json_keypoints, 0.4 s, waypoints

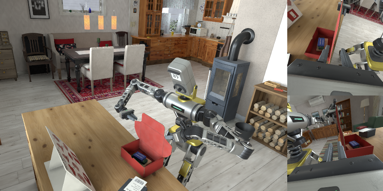R 311 -227 1015, 5 100 0, 100 -5 0, 15. L 356 145 1087, -3 -82 -57, -100 4 0, 36. Base. Camera 1201 771 1795, -64 -66 -40, -74 67 6
{"right": {"points": [305.9, -347.1, 1014.6, 293.7, -226.4, 1015.0, 328.9, -228.0, 1015.0]}, "left": {"points": [359.9, 243.2, 1156.4, 328.0, 146.0, 1087.6, 384.0, 144.0, 1087.4]}, "base": [0.0, 0.0, 0.000]}

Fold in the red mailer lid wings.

{"right": {"points": [312.5, -304.3, 1017.1, 300.4, -183.6, 1017.6, 335.5, -185.2, 1016.4]}, "left": {"points": [362.0, 193.7, 1121.4, 337.2, 96.3, 1052.6, 379.1, 94.8, 1052.4]}, "base": [-0.2, -0.1, 0.000]}
